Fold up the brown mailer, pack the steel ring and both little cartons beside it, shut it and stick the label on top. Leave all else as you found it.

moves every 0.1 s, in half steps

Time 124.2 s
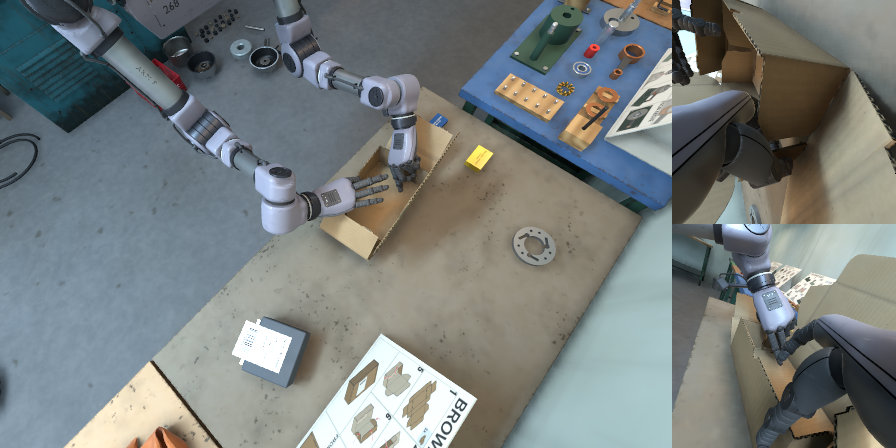C570 R498680339530589533587460528096t511492623i524584626m505653602r480644597l456622585e410657373 L544693361559576473554488583024t512458622i526394624m505444618r488457556l472460551e466660439

L495516505504500497500
L495518505501502496500
L495518505499502494500i500503501
L495518505501500494500i500501501
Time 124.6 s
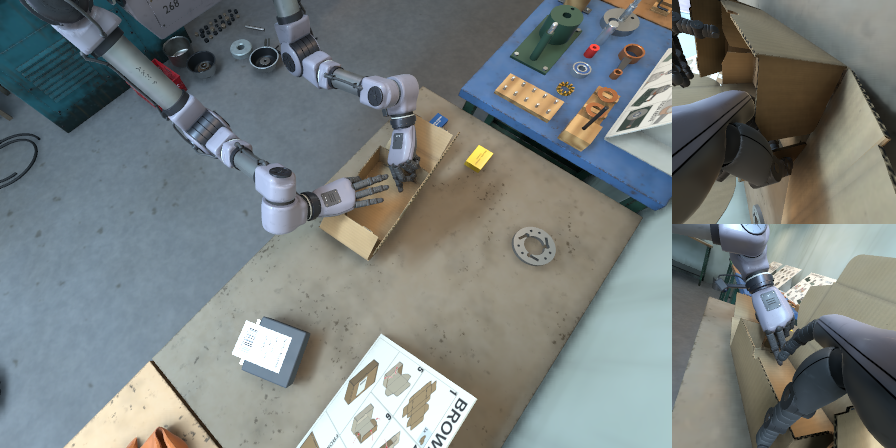C570 R498680339530589533587460528096t512492623i524584626m505653602r480644597l456622585e410657373 L544693361560574471555488583024t512458622i526394624m505444618r488457556l472460551e465660440

Rt499500500 L495518505501500496500i500499500
Rt499499500 L497518504501500496500m500509493
Rt499497500 L497518504503500496500t504488494i500502500
L494518503503500496500i500505501
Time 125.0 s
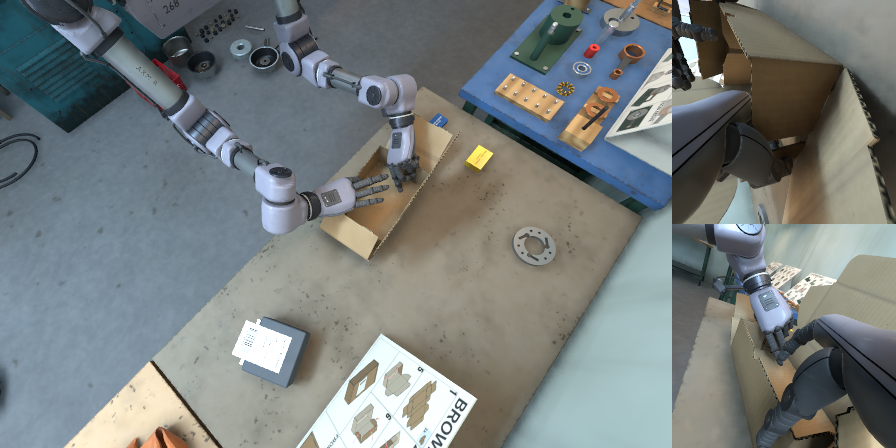C570 R498680339530589533587460528096t511491623i524584626m505653602r480644597l456622585e410657373 L544693361562572469555489583024t512458622i526394624m505444617r488457556l472460551e465661441

L494518503503500496500
Rt500498499 L497518504503498496500
L497518506503498496500
hold
